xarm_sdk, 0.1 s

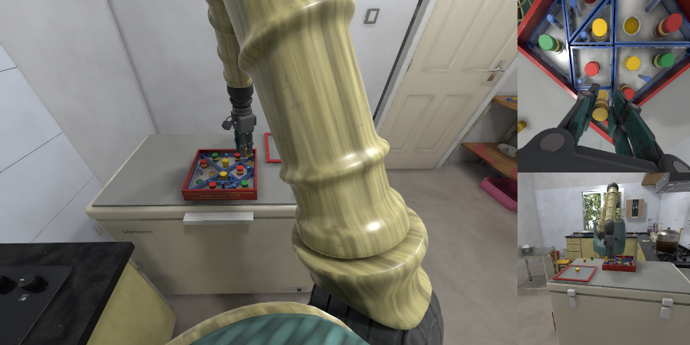R 634 -458 962, 0 0 -100, 97 -23 0, 25. Base. Head -43 40. Camera 113 -58 1386, 57 -52 -64, -68 -74 0
arm.set_servo_cartesian([634.1, -458.4, 961.8, -179.9, 0.3, 76.5])
arm.set_gripper_position(192)
base.move(0.0, 0.0, 0.0)
head.move(-42.5, 39.9)

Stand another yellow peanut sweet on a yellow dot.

arm.set_servo_cartesian([634.6, -458.9, 959.5, -180.1, 0.1, 76.4])
arm.set_gripper_position(175)
